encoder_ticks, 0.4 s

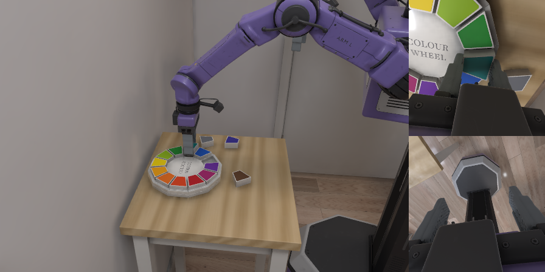R joints 141 31 71 116 102 98 -136, 355 -55 293, 0 0 -100, 0 -100 0, 94. L joints 123 12 2 75 3 -56 29, 590 322 50, 0 0 -100, 27 -96 0, 41. Torso joints 697. Camera 204 1088 606, 34 -78 -52, -92 -40 -1
3647,2401,2855,3369,3212,3168,506,94,3448,2190,2070,2905,2085,1412,2378,41,697

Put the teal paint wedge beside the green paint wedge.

3647,2401,2855,3369,3212,3168,506,94,3430,2189,2071,2899,2082,1427,2373,28,697
